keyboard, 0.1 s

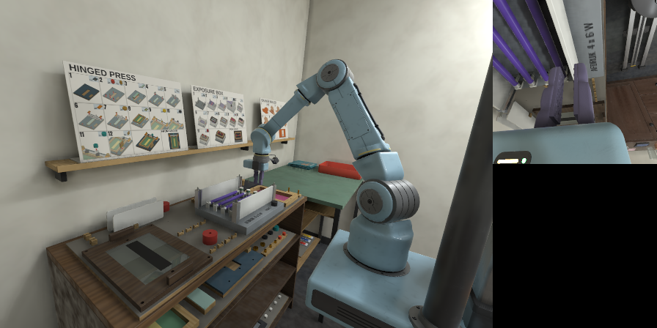R 71 271 896, 0 100 -1, 82 0 -57, 13. Base. Camera 1254, 1 21 98, 100 -6 0

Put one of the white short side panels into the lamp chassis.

B 0 21 0.0
